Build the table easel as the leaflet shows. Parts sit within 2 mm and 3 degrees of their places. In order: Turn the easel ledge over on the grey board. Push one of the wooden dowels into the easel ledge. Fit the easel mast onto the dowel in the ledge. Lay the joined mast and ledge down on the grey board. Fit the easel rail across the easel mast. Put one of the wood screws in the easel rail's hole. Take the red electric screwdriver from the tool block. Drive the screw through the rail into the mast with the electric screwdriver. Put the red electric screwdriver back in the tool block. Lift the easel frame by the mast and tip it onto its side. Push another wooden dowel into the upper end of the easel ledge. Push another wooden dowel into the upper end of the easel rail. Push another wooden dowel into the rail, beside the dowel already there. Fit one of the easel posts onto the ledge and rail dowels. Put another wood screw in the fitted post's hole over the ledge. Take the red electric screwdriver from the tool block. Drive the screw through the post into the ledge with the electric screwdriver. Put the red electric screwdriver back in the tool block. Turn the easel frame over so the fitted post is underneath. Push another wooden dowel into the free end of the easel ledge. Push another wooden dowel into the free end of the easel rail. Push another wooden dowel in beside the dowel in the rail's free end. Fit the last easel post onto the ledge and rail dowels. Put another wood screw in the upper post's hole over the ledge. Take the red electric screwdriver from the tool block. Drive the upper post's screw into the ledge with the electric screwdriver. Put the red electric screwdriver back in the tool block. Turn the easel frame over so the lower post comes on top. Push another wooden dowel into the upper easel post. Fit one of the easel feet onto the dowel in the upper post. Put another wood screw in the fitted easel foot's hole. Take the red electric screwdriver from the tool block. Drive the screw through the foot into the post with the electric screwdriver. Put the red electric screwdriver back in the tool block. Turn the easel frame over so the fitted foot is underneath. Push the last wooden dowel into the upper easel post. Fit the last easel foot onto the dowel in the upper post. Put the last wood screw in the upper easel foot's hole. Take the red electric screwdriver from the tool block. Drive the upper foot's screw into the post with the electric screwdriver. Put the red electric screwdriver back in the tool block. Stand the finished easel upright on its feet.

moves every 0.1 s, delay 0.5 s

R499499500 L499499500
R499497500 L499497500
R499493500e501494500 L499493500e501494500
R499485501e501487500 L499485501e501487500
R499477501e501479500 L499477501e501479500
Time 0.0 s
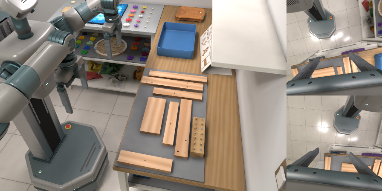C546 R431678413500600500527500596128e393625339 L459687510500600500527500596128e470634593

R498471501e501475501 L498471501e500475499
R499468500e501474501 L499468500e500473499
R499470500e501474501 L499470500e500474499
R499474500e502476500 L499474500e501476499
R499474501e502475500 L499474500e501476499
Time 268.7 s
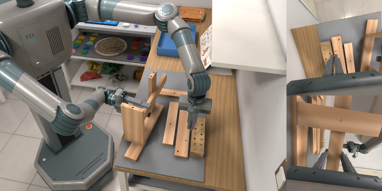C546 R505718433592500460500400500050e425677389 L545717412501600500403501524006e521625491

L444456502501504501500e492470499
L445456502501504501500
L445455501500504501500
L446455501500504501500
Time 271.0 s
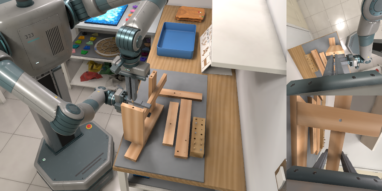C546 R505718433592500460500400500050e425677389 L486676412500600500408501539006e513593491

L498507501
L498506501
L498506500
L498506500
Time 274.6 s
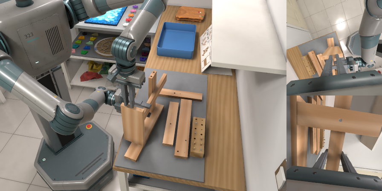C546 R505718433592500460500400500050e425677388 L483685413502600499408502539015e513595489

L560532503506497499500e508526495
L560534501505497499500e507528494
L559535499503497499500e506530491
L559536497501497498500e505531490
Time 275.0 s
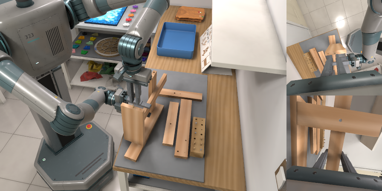C546 R505718433592500460500400500050e425677389 L493683414502600506407499537015e514596490

L558536495500497498500
L558536494499496498500
L558536493498496499500
L558536492497496499500
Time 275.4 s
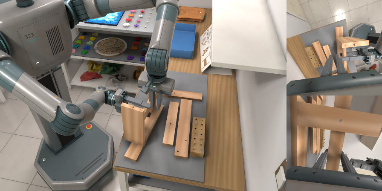C546 R505718433592500460500400500050e425677389 L515695415501599513406496534015e517605489

L557537492495496499500
L556537492494495499500
L553539492492495499500
L547540493492494499500
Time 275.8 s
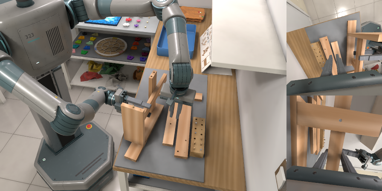C546 R505718433592500460500400500050e425677389 L536708414501599513404497529015e518617486

L532539495493495499500
L517535496495497499500
L505523498
L500511499498500499500
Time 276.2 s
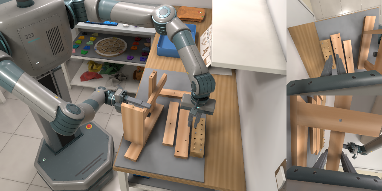C546 R505718433592500460500400500050e425677388 L556721412499600507403498524015e518631480

hold
hold
L497498500
hold
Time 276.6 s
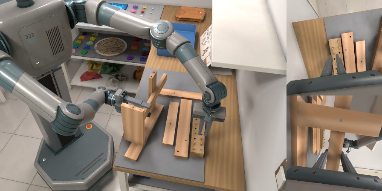C546 R505718433592500460500400500050e425677388 L565734411499600501402499520015e515643476

hold
hold
hold
hold
L497498501
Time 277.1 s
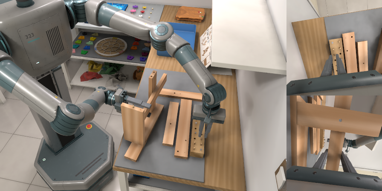C546 R505718433592500460500400500050e425677388 L565735410499600500402499520015e515643476

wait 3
L497507502
L497515502500499499500
L497519502
L498515501
L498509501
hold
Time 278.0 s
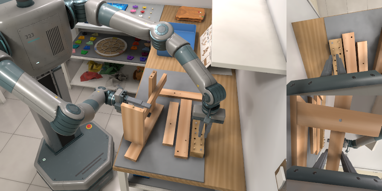C546 R505718433592500460500400500050e425677388 L565735410500600500402500520015e516643477

hold
hold
L498497501500500500485
hold
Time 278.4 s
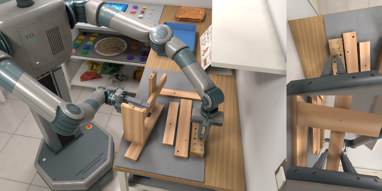C546 R505718433592500460500400500050e425677388 L564741411500600500402500519015e515647476

hold
hold
L497496501
L497483501
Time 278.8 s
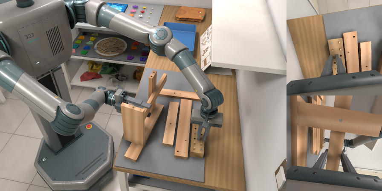C546 R505718433592500460500400500050e425677388 L564742411500600500402500519010e515648476

L496468502500500499500
L489455507501500499500
L480452513503501500500
L470454521504502500500e513458527
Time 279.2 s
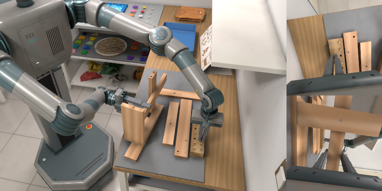C546 R505718433592500460500400500050e425677388 L564742411500600500402500519006e514648476

L464458525505503501500
L459461530505503501500
L456463532505503501500
L455463534504503501500
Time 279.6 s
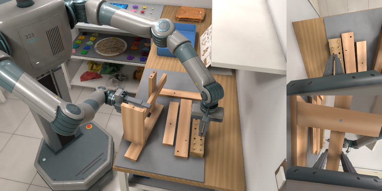C546 R505718433592500460500400500050e425677388 L562730412501600501402501520006e519637482

L455463535504503501500
L456463536503503501500e502469534
L456463536503503501500
L457462536502504501500
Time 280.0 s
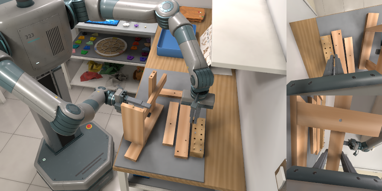C546 R505718433592500460500400500050e425677388 L549716421502600506403500523006e522622495

L458460536501504502500
L461459536500504502500
L462458536499504502500
L464457536498504501500e495480541
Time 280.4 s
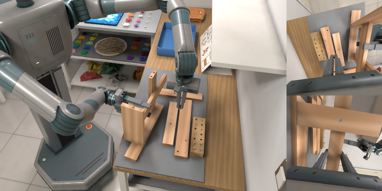C546 R505718433592500460500400500050e425677388 L534704433502600509404500527006e523611508

L464456535497505501500e493481543
L466457533496505501500e492484543
L468462530495504502500e492490541
L474478522495503502500
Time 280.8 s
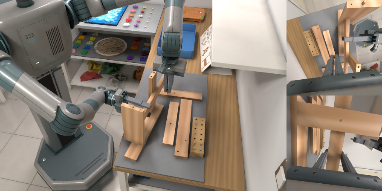C546 R505718433592500460500400500050e425677388 L521690445502600508405499531006e522603522

L482494514496503501500
L489503507
hold
hold
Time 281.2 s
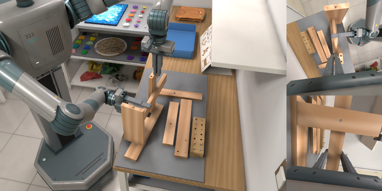C546 R505718433592500460500400500050e425677388 L509676457502600503407500537006e520597538

hold
hold
hold
hold
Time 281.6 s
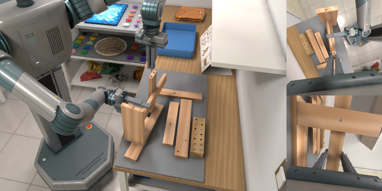C546 R505718433592500460500400500050e425677388 L505675461501600499408501539006e519597544

hold
hold
L499499499
hold
L499499499
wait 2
L499507500
L500514500501500500500
L501517500
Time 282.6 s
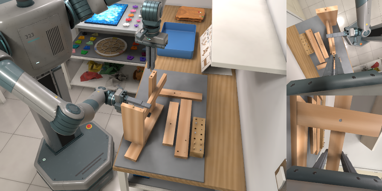C546 R505718433592500460500400500050e425677388 L505675460501600499408501539006e519598544

L501514500
L499511500
L499508500
L498507500
L498507500
